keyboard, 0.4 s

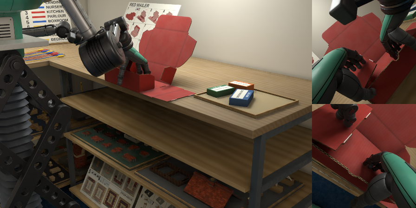R -97 359 1317, -13 98 -12, 72 18 67, 87, tips 15 -4 125, 21 98 126, 4 97 125, -12 98 122, -28 98 106. L -170 302 1417, 44 89 9, -87 45 -19, 61, tips 17 -10 125, 21 -89 126, 4 -84 125, -13 -84 121, -27 -85 110. Base. Camera 1205, 0 32 95, 100 1 0

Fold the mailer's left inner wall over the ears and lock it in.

R> d8 r16 w9 e2 z2 thumb 0 -3 0 index 0 2 0 middle 0 4 0 ring 0 3 0 little 0 2 -1 L> x1 thumb 0 8 -1 index 0 -2 0 middle 0 -3 0
